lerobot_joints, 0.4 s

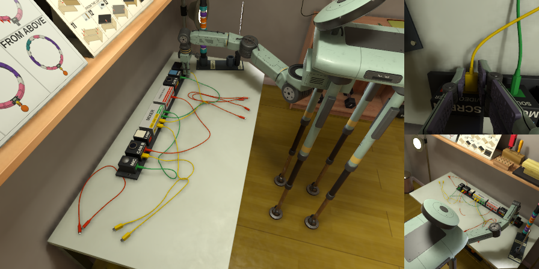R joints 40 104 -97 51 99 -93 6, 880 -188 54, 1 -11 -99, -8 99 -11, 19. Torso joints 582. Base. Camera 353 1127 984, 21 -64 -73, -95 -31 -1
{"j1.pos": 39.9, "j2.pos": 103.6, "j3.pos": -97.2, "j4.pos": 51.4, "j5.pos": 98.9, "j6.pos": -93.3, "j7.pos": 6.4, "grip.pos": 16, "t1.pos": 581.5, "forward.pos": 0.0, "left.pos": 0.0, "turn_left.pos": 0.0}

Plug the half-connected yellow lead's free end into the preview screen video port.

{"j1.pos": 39.8, "j2.pos": 103.6, "j3.pos": -97.2, "j4.pos": 51.4, "j5.pos": 98.9, "j6.pos": -93.3, "j7.pos": 6.3, "grip.pos": 29, "t1.pos": 581.5, "forward.pos": 0.2, "left.pos": -0.1, "turn_left.pos": 0.0}
